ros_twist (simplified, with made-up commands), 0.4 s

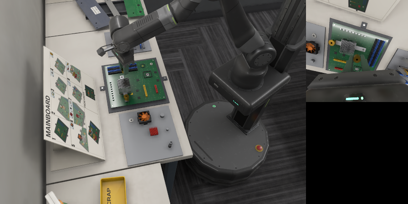R 532 -307 947, 0 1 -100, -8 -100 -1, 22. Base. Camera 948 420 1882, -36 -45 -82, -79 61 1

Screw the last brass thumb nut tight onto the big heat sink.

twist: {linear: {x: -0.001, y: -0.062, z: -0.072}, angular: {x: 0.00, y: 0.01, z: 0.30}}
gripper: {position: 0.012}
cmd_vel: {linear: {x: 0.000, y: 0.000}, angular: {z: 0.000}}
